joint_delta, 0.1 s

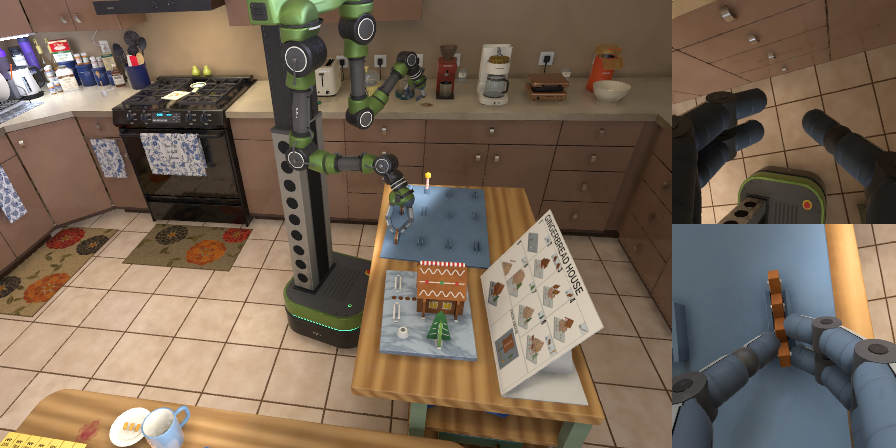R joints 0 -14 113 -19 -56 162, 451 -320 40, 5 -50 -86, -98 -18 5, 3, tips 0 -11 145, 12 8 147, -12 10 147. L joints 61 -6 137 11 -99 109, 228 574 205, -26 48 -84, 95 -1 -30, 24, tips 0 21 145, 12 -20 147, -12 -20 146. Torso joints 752. Base. Camera 833 -1500 942, -38 72 -57, 90 43 -6

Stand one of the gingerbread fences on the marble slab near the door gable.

R503504527509472485497t500507497i500493498m500493497 L500500500500500500501t500501500i500500500m500500500 B500500500
